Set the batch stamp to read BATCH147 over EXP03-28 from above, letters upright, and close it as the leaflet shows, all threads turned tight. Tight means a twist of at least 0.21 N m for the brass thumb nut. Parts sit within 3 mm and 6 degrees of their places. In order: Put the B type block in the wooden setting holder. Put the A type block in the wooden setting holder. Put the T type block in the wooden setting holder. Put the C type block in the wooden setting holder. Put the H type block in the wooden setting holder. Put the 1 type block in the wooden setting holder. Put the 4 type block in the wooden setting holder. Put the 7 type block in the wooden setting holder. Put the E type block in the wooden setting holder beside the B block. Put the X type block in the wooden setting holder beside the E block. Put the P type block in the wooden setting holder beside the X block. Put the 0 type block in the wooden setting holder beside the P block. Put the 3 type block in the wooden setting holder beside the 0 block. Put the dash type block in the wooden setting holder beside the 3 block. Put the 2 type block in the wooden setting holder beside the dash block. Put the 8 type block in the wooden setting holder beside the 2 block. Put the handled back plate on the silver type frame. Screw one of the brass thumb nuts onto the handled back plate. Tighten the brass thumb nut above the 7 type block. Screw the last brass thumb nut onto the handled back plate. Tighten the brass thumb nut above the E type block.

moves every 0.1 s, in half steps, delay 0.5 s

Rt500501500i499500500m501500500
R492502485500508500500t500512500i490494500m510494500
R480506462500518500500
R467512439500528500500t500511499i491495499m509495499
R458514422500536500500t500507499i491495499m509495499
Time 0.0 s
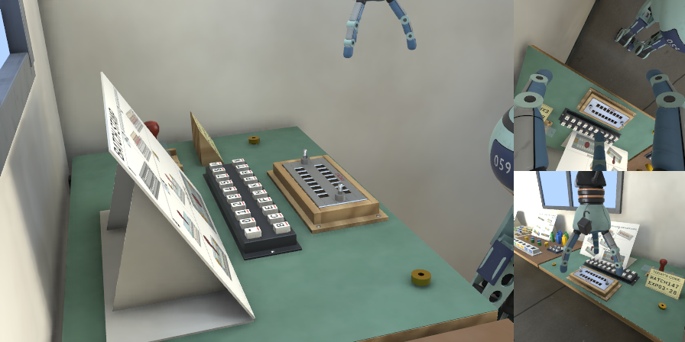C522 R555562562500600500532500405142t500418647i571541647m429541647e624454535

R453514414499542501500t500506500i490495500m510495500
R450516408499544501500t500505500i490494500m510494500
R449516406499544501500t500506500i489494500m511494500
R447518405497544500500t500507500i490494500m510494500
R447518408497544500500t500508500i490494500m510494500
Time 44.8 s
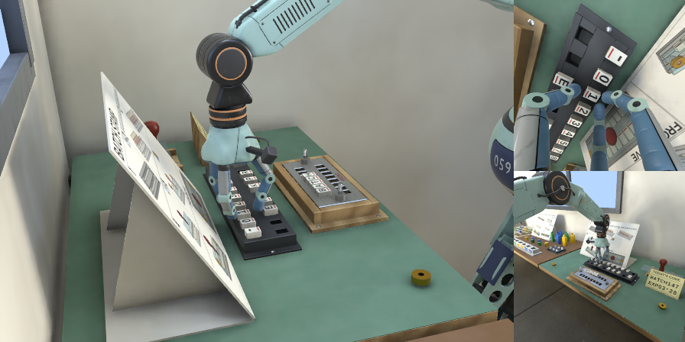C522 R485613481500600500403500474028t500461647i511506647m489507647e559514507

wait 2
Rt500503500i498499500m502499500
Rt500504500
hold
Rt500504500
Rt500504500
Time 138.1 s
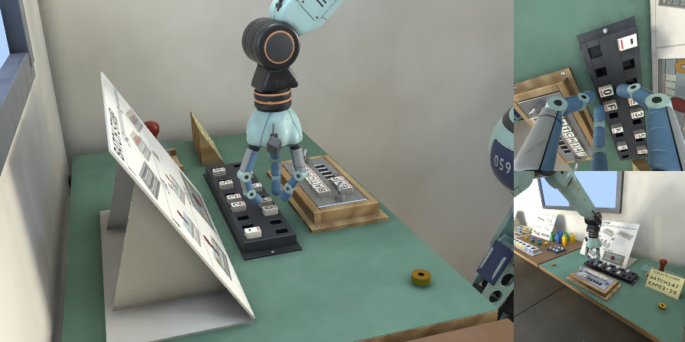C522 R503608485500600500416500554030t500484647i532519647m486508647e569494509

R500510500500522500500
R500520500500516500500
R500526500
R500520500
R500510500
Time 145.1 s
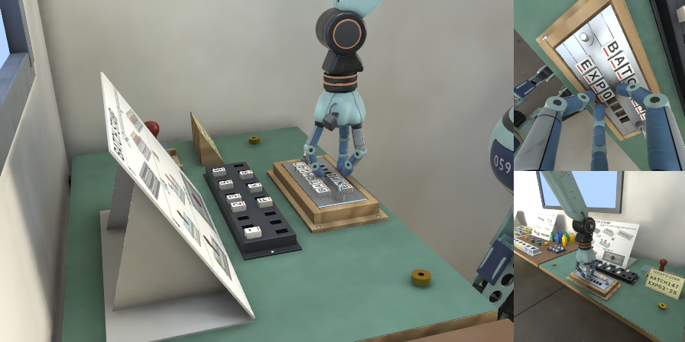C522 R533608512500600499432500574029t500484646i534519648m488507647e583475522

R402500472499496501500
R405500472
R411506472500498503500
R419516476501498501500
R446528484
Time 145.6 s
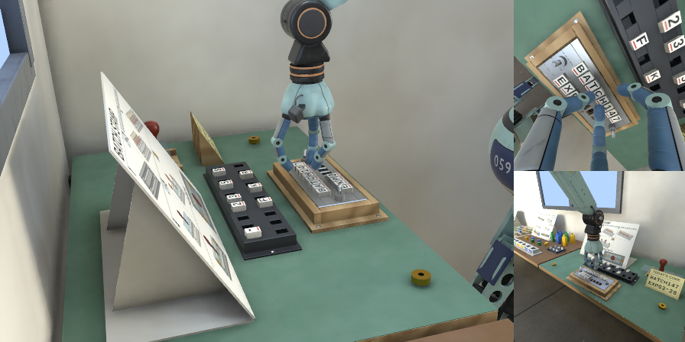C522 R516603507501600500431500572030t500484646i533519647m487507647e577480521

R471538491
R489536497
R497530500
R500520500
R500510500
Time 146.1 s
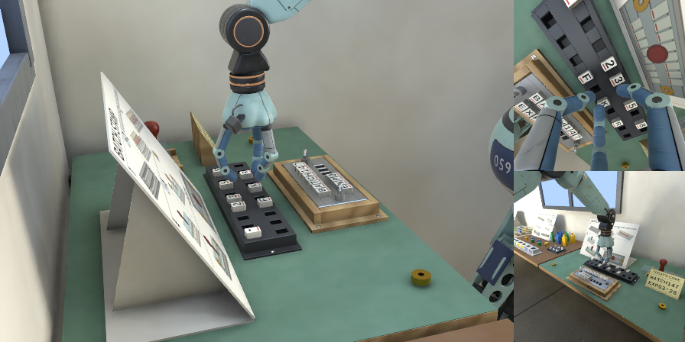C522 R491605500501600500429501571030t500484646i533518647m487508647e564498517

hold
hold
R501500501
hold
Rt500503500i497499500m502499500
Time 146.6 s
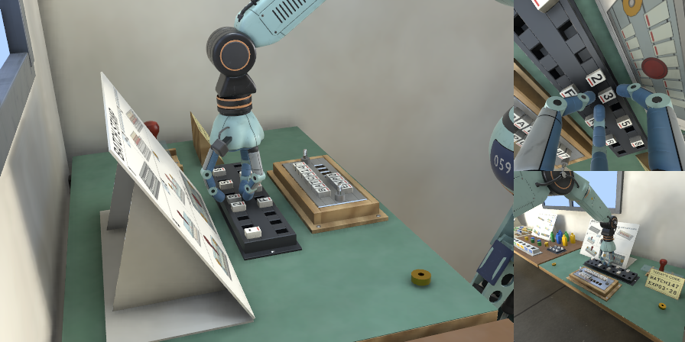C522 R487613499500600500429500571030t500484646i533518647m487508647e560507516

Ri498499500
hold
Rt500503500i498499501m502499500
Rt500503500m502499500
Ri498499501m502499500
Ri497498500m502499500
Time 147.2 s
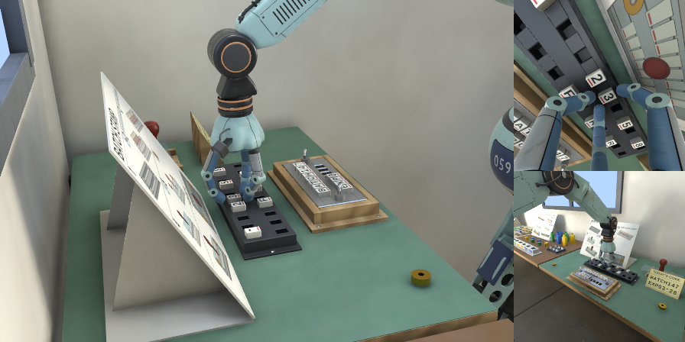C522 R487614499500600500429500571029t500485646i532518647m487507647e560506516

Ri496498499
Ri496497499
Ri495497499
Rt500502500m502499499
Ri496498499m503499498
Rt500503500
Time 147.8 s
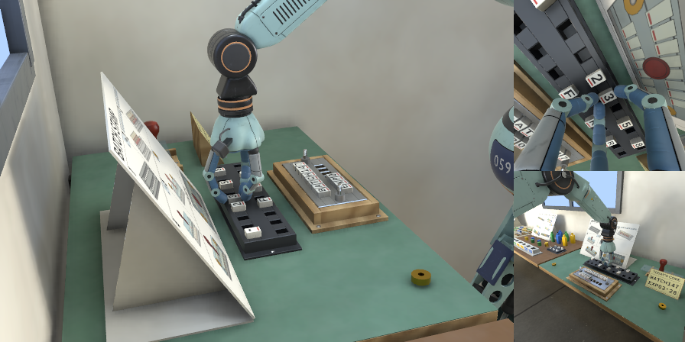C522 R487614499500600500429500571020t500490646i529517648m490506647e560506516

Rm504499498
R500492500m504500499
R500484500
R500476500
R501468501
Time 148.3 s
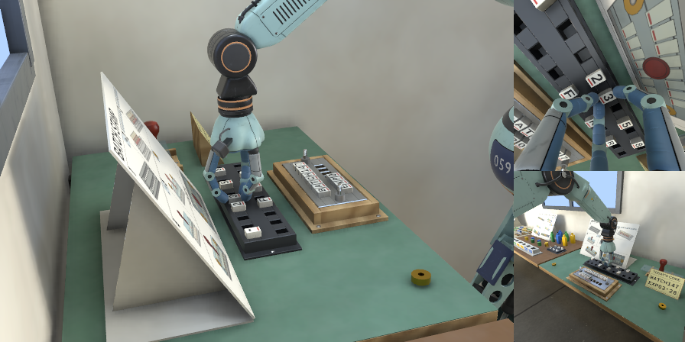C522 R487614499500600500429500571018t500490647i527516648m491505646e560506516

R512460505
R529460512
R555470523
R575484533
R586492536
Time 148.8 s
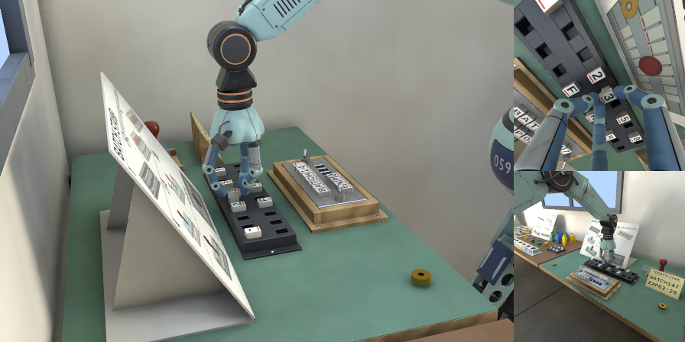C522 R487610499500600500429500571017t500491647i528516648m492504646e560505516

R589498536
R587500535
R589500536
R583502536
R576504531
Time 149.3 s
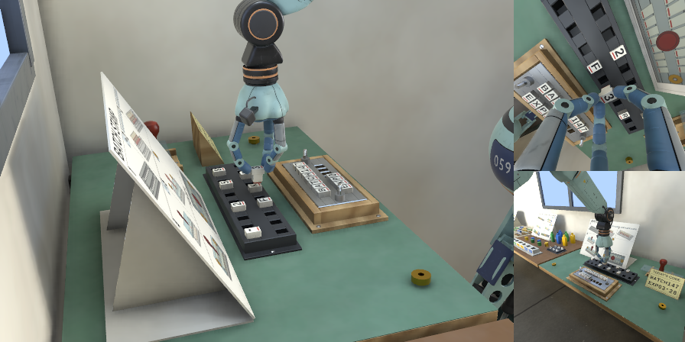C522 R501602505500600500429500571017t500491647i528516648m493504646e569490519

R559508525
R542510517
R522508510
hold
R500500500
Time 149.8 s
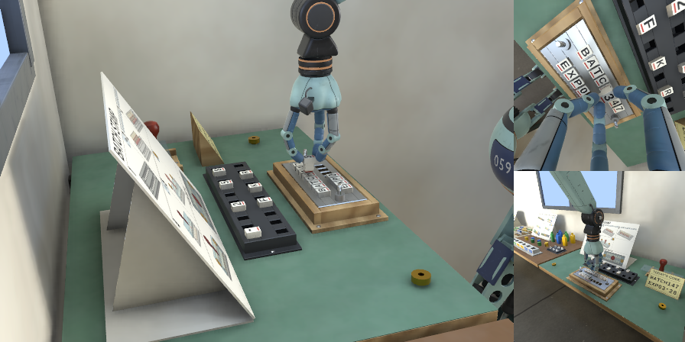C522 R524602515499600500429500571017t500491647i528516648m493504646e581476523

hold
hold
R499500499503502492500
R499502499505504485500
R499512499503504489500
R500520500
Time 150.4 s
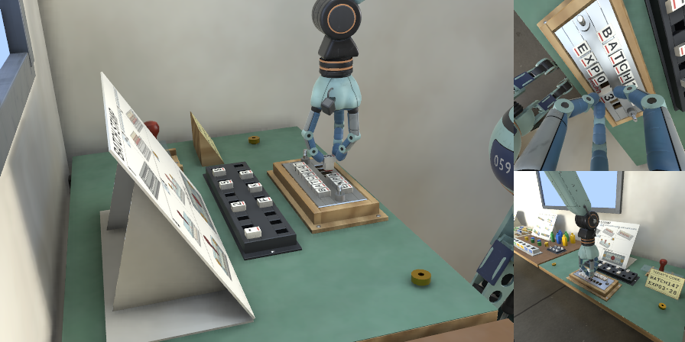C522 R532604518500600500429500571017t500491647i528516648m493504646e585472525

R500522500
R500520500
R499518501
R500516500
R500512500
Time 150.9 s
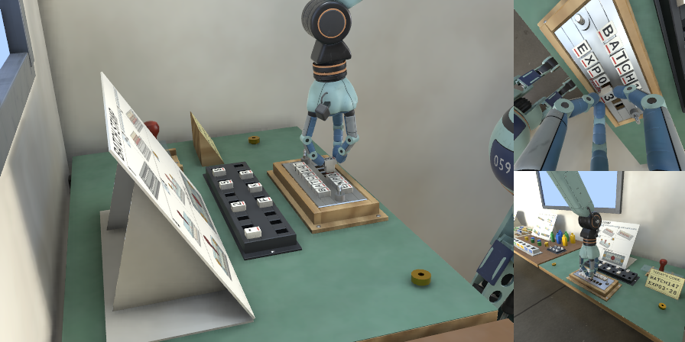C522 R532605517507600502431503572017t500491647i528516648m493504646e582475524

R500508500
hold
R500502500
Rt500498499i497499499m498501500
Rm497501501
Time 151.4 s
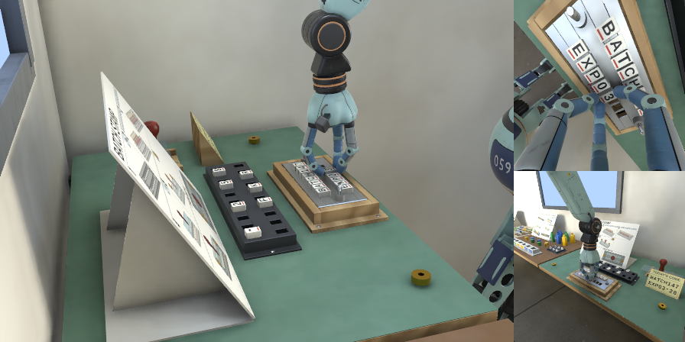C522 R532611517508600502431503572017t500491647i528516648m493504646e579478524

Ri503502500m498501500
Rt500498499m498502500
Ri504502501m499503500
Rt500497500i505502501m499502500
Rt500495501m498502500
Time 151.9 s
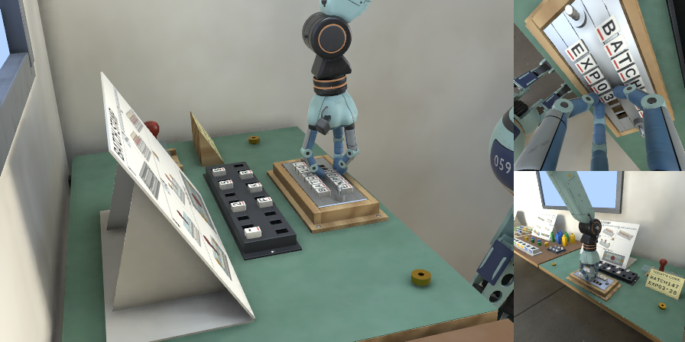C522 R532611517507600502431503572018t500490647i527516647m492504646e578478524

Ri505503501
Rt500498501m498500500
Rm499500500
hold
hold
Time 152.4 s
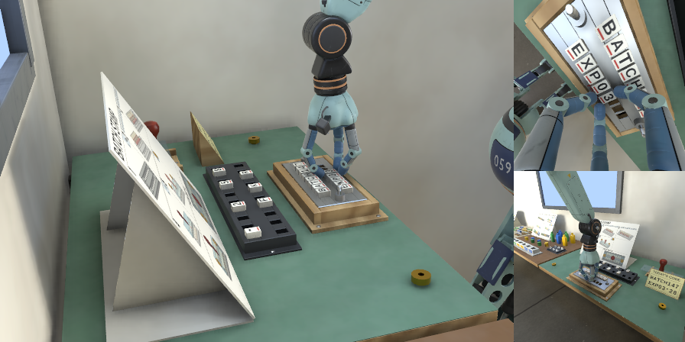C522 R532611518507600502431503572023t500487646i528516647m490507646e579478524

R497488500
R497476497
R490468485
R481466469i500500499
R462476445499498501500i500500499m499500500
R448490426498498504500t500501499
R441498416
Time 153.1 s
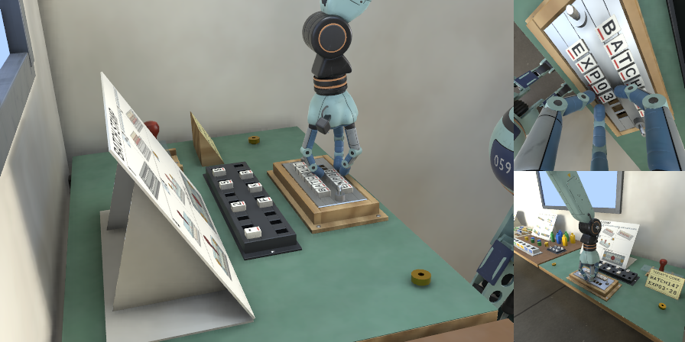C522 R532610518507600502431503572028t500484647i530518648m488507646e579478524

R440500414498498504500
R440500414497498505500
R440500414
R440500414498500504500
R441502416497498505500
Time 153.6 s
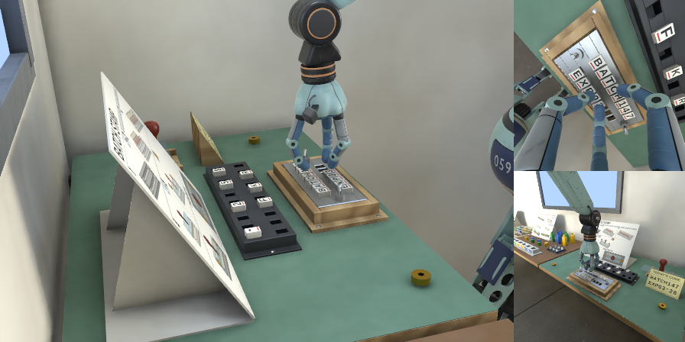C522 R524603506506600502430503572030t500484647i532519647m487507646e579478519

R442506417497498505500
R449514430
R463528450498500504500
R480538472
R494536490
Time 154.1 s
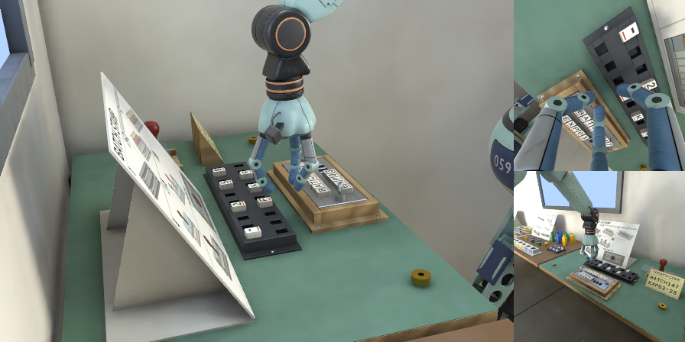C522 R505603480502600501429501571029t500485646i533519647m487507646e570494506

R499530499
R499520501
R499512501
R500504500
hold
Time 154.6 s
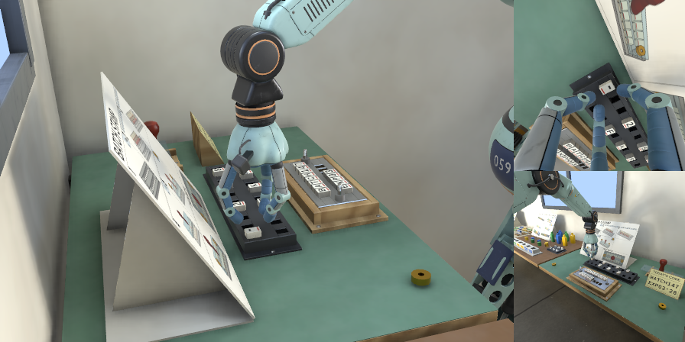C522 R496609466500600500429500570029t500485646i533519647m487507646e565506500

hold
hold
Rt500503500i497498500m502499500
hold
Rm502499500
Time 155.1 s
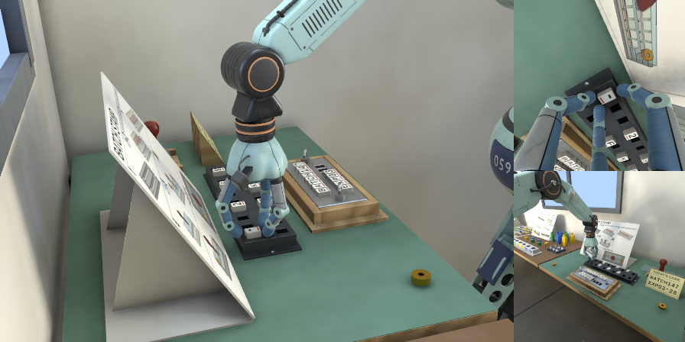C522 R495614466500600500429500570029t500485646i533519647m487507646e564509499

Rt500503500i497498500m502499500
Rt500503500m502499500
Ri497498500m502499500
Ri497498500m502499500
hold
Rt500501500
Rt500502500i497498500m502499500
